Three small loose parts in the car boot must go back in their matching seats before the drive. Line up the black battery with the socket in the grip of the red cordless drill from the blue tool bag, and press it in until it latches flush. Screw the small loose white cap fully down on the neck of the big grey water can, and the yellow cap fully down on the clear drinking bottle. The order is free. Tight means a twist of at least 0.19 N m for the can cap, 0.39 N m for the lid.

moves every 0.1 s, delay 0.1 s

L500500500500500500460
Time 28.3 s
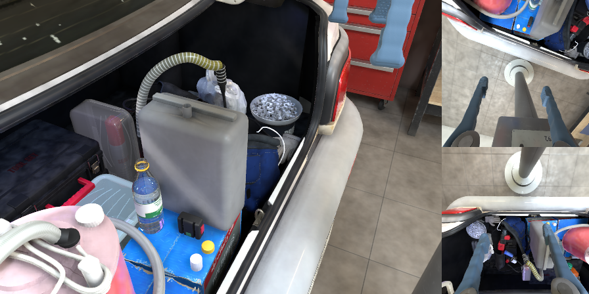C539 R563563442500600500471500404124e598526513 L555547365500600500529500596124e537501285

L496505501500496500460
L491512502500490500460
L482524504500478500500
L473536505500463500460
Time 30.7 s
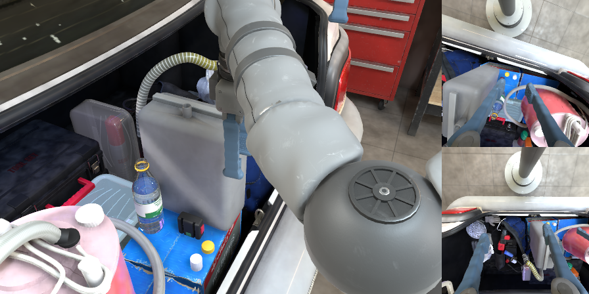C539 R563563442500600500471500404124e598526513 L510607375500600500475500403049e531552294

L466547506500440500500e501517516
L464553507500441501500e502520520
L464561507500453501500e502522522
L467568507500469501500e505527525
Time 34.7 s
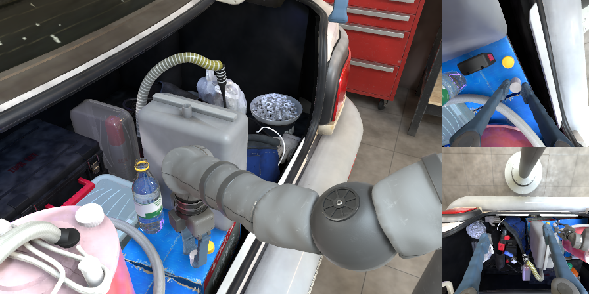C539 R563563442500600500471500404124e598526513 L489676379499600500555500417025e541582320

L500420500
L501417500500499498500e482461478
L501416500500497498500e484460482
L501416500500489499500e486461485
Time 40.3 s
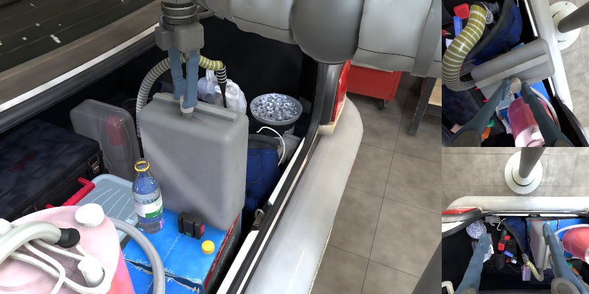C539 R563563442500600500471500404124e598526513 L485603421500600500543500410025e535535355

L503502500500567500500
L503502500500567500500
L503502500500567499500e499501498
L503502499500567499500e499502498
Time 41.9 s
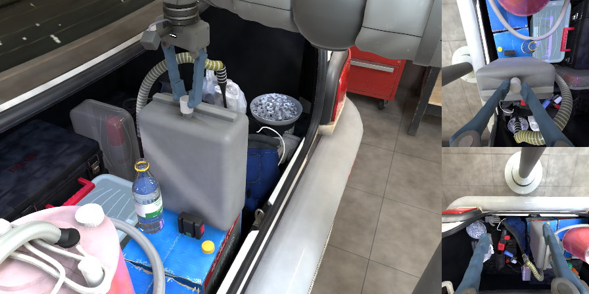C539 R563563442500600500471500404124e598526513 L486603422500600500427500569025e535531354

L500501498500535500500
L500501499500533500500
L500500499499524500500
hold
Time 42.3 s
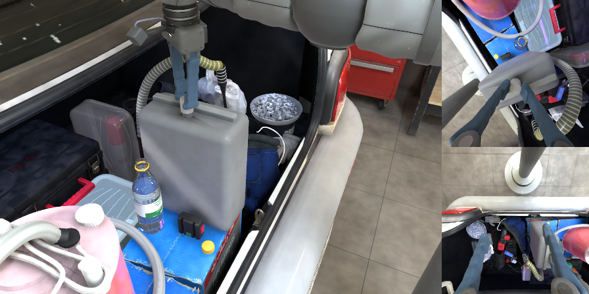C539 R563563442500600500471500404124e598526513 L486604422500600501457499590026e535531354

hold
L501500500500504500500
hold
hold
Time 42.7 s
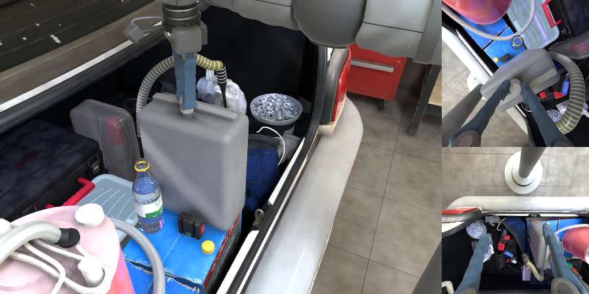C539 R563563442500600500471500404124e598526513 L486604422500600500466500594025e535531354

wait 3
R499502498499500500500
R499504497498499500500
R498506494497499500500e501504501
R497508492495499500500e502504502
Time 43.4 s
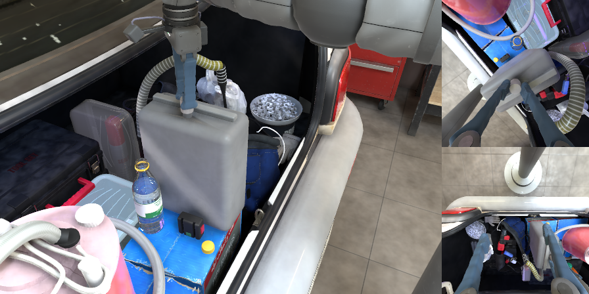C539 R563564442500600499471499404124e597527513 L486604422500600500467500594025e535531354

R497511489494499499500e503506502
R496513487492499499500e504508502
R496516483490499499500e504511503
R496517480488499499500e505512503
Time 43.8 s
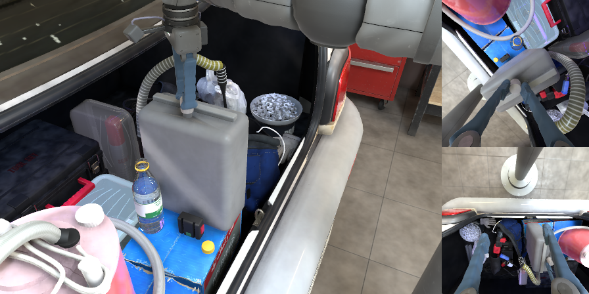C539 R562567439501600493472494404124e598528513 L486604422500600500467500594025e535531354

R496518475486500499500e506514503
R497518472484501499500e507515504
R498517467482502498500e508516504
R499516464480503497500e509516504
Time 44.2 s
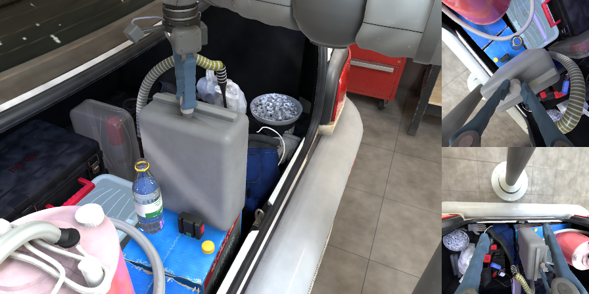C539 R561572432502598480473481406124e599532514 L486604422500600500467500594025e535531354

R499515460477505496500e510517504
R498512458475507495500e512518505
R498509456473510494500e513519505
R496504454471512493500e514520505
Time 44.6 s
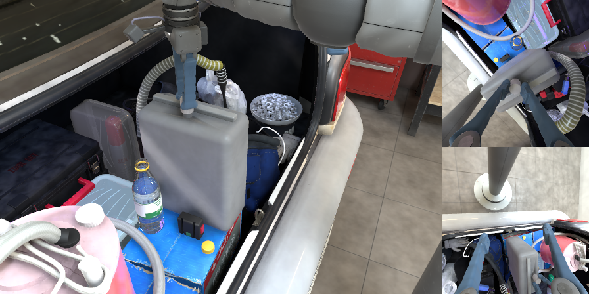C539 R560577420504591458468462414124e602537515 L486604422500600500467500594025e535531354

R495500454470515491500e515520505
R491495456469518490500e516520505
R487491459468521488500e517519505
R482488464467523487500e519519505
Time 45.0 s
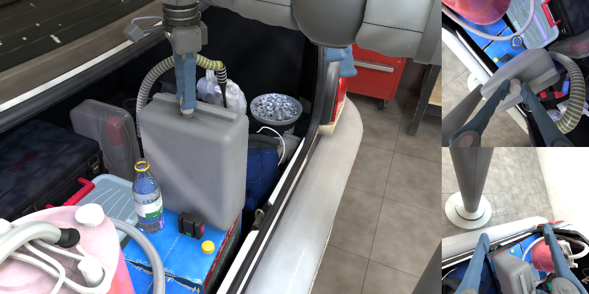C539 R558578406503573432453441435124e606543516 L486604422500600500467500594025e535531354

R476486471466526485500e520519505
R469486480467529484500e521518505
R462487489468532483500e521518504
R457491500469534481500e522517504
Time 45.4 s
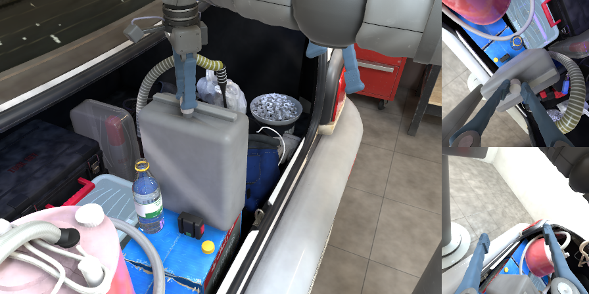C539 R552574395491545411431433473124e611549518 L486604422500600500467500594025e535531354

R453496511470536480500e522516504
R450503522471538480500e522514503
R449511534473539479500e522513503
R450521545475540479500
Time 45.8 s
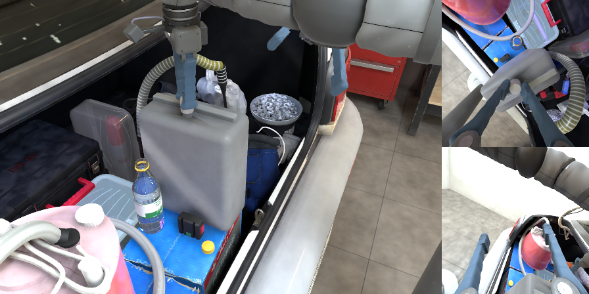C539 R538572397463520409417448522124e617554519 L486604422500600500467500595025e535531354

R454530555478541479500
R459539563480542479500
R467547569483542480500
R476555574486541480500
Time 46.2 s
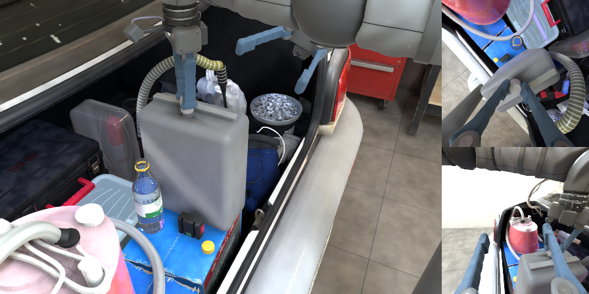C539 R523579412431510428428478566124e624557519 L486604422500600500467500595025e535531354

R487559578489540481500
R497561579492539482500e518504502
R506561579494538483500e517503501
R515560577497536484500e515502501
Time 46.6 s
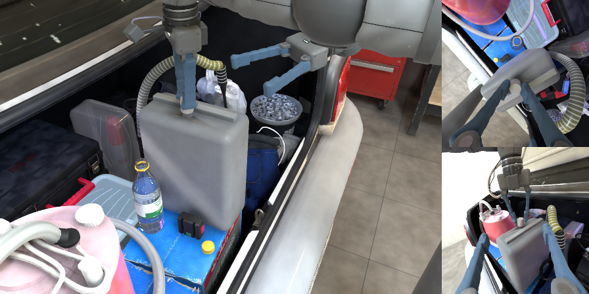C539 R518596435410519461460502592124e630560520 L486604422500600500468500595025e535531354

R523558574499534485500e515503501
R529554570501532486500e514502501
R533549566502529487500
R536543560503527488500
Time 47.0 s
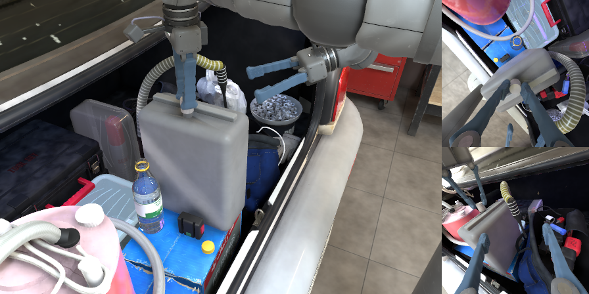C539 R524615458406533495497508600124e635560520 L486604422500600500468500595025e535531354

R537537554504524489500
R537532547505521490500
R535526542505518491500
R532522536505516492500
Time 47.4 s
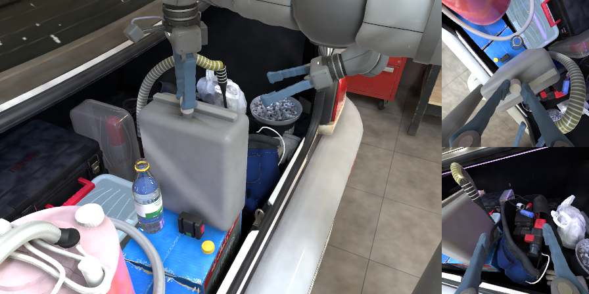C539 R535627476413544520524504597124e639561520 L486604422500600500468500595025e535531354

R528517530505513493500e503499500
R524514524505511495500
R519510518504508496500
R514507513503506497500
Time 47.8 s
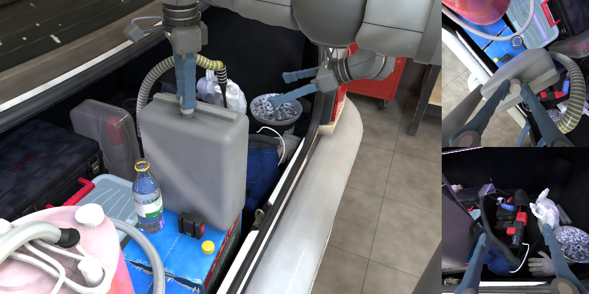C539 R545634486420549535539497592124e641560520 L486604422500600500468500595025e535531354

hold
hold
R501500501
hold
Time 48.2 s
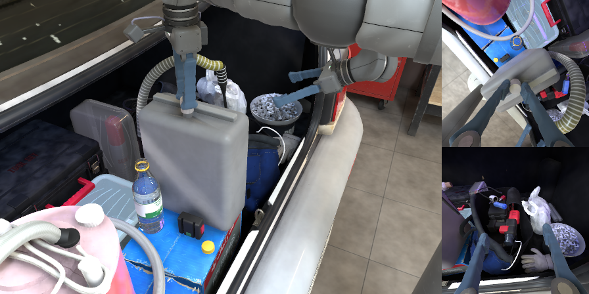C539 R548635489424550541543493590124e642560520 L486604422500600500468500595025e535531354

hold
L501500500500501500515
hold
hold
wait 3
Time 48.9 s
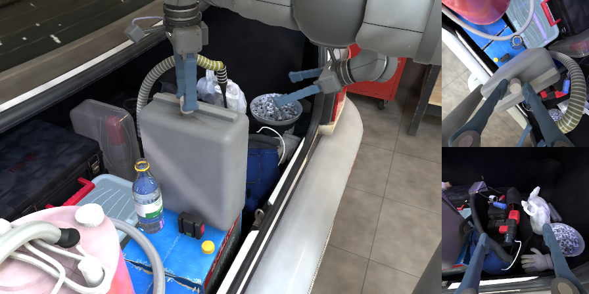C539 R548635489424550541544493590124e642561520 L486604422500600500468500595040e535531354

R497502500499500499480 L499495499
R491506500498501498500 L499487500
R479514501496503495500 L500474500
R464524500493506491500 L500460500
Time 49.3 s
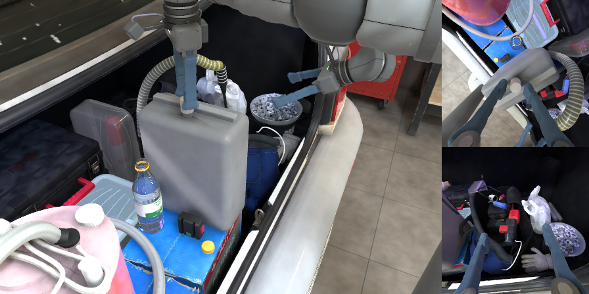C539 R547636489425552541544494590117e641561520 L486602421500600500469500595041e535530354

R453532501490509486500 L500454500
R446536499486511483500 L500460499
R446535499485511483500 L501473497500497499538
R451530498486510485500 L503487492500491500500
